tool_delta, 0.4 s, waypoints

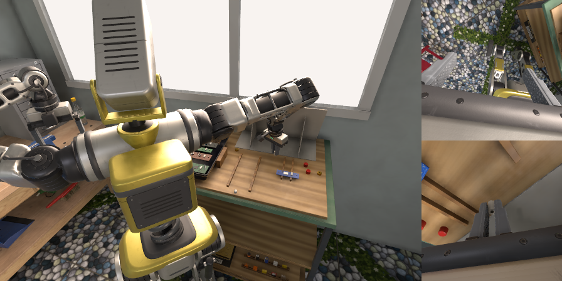R 289 707 927, 12 99 10, -61 -1 79, 11. L -510 398 634, 0 100 0, 91 0 41, 110. Base. Camera 768, -3 56 83, 100 5 0

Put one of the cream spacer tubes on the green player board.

R614557446509500552489 L500500500500500500500 B500500500
